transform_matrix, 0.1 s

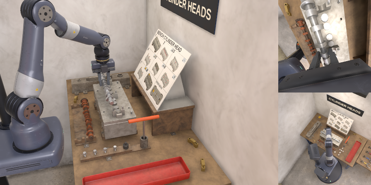R 407 242 188, -1 0 -100, 100 3 -1, 29. Base. Camera 284 -941 793, 22 84 -49, 97 -26 -1
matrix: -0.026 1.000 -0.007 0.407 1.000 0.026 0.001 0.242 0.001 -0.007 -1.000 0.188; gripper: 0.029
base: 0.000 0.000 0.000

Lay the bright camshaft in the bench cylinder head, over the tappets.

matrix: -0.023 1.000 -0.003 0.436 1.000 0.023 0.001 0.243 0.001 -0.003 -1.000 0.181; gripper: 0.010
